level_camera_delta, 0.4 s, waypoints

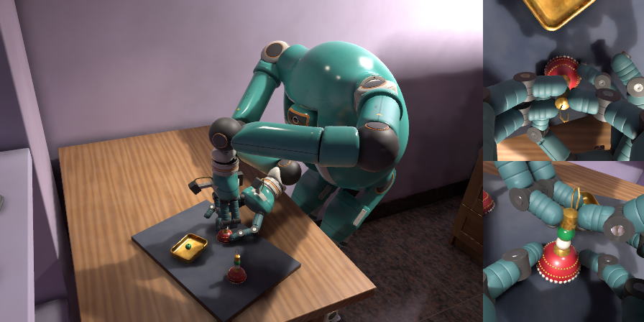R -13 628 771, -68 33 -65, -73 -22 65, 48, tips 0 -26 144, 12 57 147, -12 21 148. L -20 601 765, 0 100 0, -35 0 94, 3, tips 0 12 129, 12 -6 129, -12 -11 131. Base. Camera 663, 2 49 87, 100 -4 0

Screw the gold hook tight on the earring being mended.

R500500500500500500510t500495501i500505500m500506499 L500500500500500500510t500505500i500494500m500495500
